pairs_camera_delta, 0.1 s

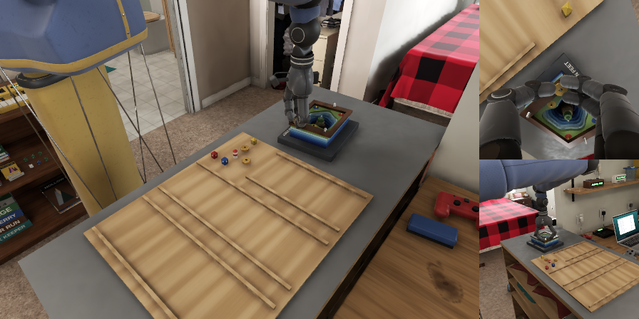R 171 -113 924, 4 77 63, -12 -62 77, 8, tips 0 -17 158, 15 11 159, -15 16 160. Camera 1438, -4 -78 -63

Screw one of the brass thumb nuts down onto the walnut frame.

position x=+3 y=-1 z=+1 rotation rx=+0.6 ry=+11.2 rz=+9.1 grip=-8 thumb thumb_x=+0 thumb_y=+16 thumb_z=-9 index index_x=+0 index_y=-11 index_z=-6 middle middle_x=+0 middle_y=-17 middle_z=-9
